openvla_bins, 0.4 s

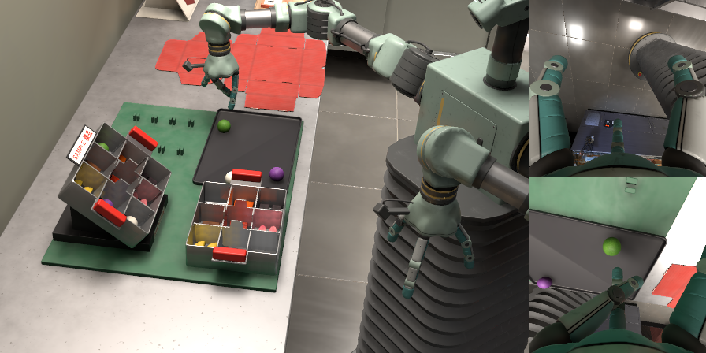R -113 -204 2232, 5 85 52, 47 -48 74, 93, tips 0 34 130, 98 56 127, -15 8 155. L 279 151 1419, -4 81 59, -54 -51 66, 142, tips 0 82 147, 71 -41 147, -71 -41 147. Base. Camera 1259, 4 -81 -59

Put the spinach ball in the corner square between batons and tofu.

129 128 128 128 128 128 158 128 122 133 128 128 128 128 128 128 128 128 128 128 128 128 255 128 128 128 128 128 128 128 128 128 128 128 128
